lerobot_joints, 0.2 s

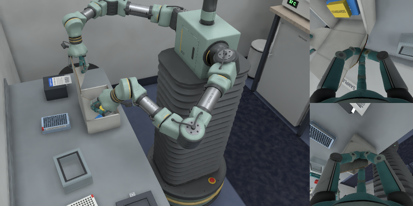R joints 98 37 -95 80 -109 102 5, 577 -209 1000, 0 15 -99, -99 -10 -2, 0, tips 0 -11 143, 3 -1 143, -9 6 143. L joints 69 41 -64 110 87 -74 15, 578 86 998, 47 -52 -71, -14 75 -64, 0, tips 0 7 145, 8 -5 146, -6 -1 145. Torso joints 366. Base. Camera 737 1014 1842, -32 -68 -66, -92 39 4
{"right_j1.pos": 98.0, "right_j2.pos": 36.7, "right_j3.pos": -95.4, "right_j4.pos": 80.0, "right_j5.pos": -109.3, "right_j6.pos": 101.9, "right_j7.pos": 5.2, "right_grip.pos": 0, "right_thumb_x.pos": 0.0, "right_thumb_y.pos": -10.8, "right_thumb_z.pos": 142.8, "right_index_x.pos": 2.8, "right_index_y.pos": -1.3, "right_index_z.pos": 143.3, "right_middle_x.pos": -9.0, "right_middle_y.pos": 5.8, "right_middle_z.pos": 143.4, "left_j1.pos": 69.3, "left_j2.pos": 41.3, "left_j3.pos": -64.4, "left_j4.pos": 110.5, "left_j5.pos": 86.9, "left_j6.pos": -74.3, "left_j7.pos": 14.7, "left_grip.pos": 0, "left_thumb_x.pos": 0.0, "left_thumb_y.pos": 6.6, "left_thumb_z.pos": 145.3, "left_index_x.pos": 8.1, "left_index_y.pos": -4.5, "left_index_z.pos": 146.3, "left_middle_x.pos": -5.8, "left_middle_y.pos": -1.4, "left_middle_z.pos": 145.2, "t1.pos": 365.9, "forward.pos": 0.0, "left.pos": 0.0, "turn_left.pos": 0.0}

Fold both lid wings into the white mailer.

{"right_j1.pos": 94.6, "right_j2.pos": 40.0, "right_j3.pos": -90.1, "right_j4.pos": 88.3, "right_j5.pos": -111.4, "right_j6.pos": 97.6, "right_j7.pos": 30.0, "right_grip.pos": 0, "right_thumb_x.pos": 0.0, "right_thumb_y.pos": -11.8, "right_thumb_z.pos": 142.8, "right_index_x.pos": -3.2, "right_index_y.pos": -0.3, "right_index_z.pos": 140.3, "right_middle_x.pos": -5.0, "right_middle_y.pos": 2.8, "right_middle_z.pos": 141.4, "left_j1.pos": 67.5, "left_j2.pos": 38.6, "left_j3.pos": -66.4, "left_j4.pos": 119.0, "left_j5.pos": 72.5, "left_j6.pos": -81.5, "left_j7.pos": 43.5, "left_grip.pos": 22, "left_thumb_x.pos": 0.0, "left_thumb_y.pos": -16.6, "left_thumb_z.pos": 128.8, "left_index_x.pos": -23.6, "left_index_y.pos": 13.7, "left_index_z.pos": 118.1, "left_middle_x.pos": 23.2, "left_middle_y.pos": 13.7, "left_middle_z.pos": 119.0, "t1.pos": 365.7, "forward.pos": -0.1, "left.pos": 0.0, "turn_left.pos": 0.0}
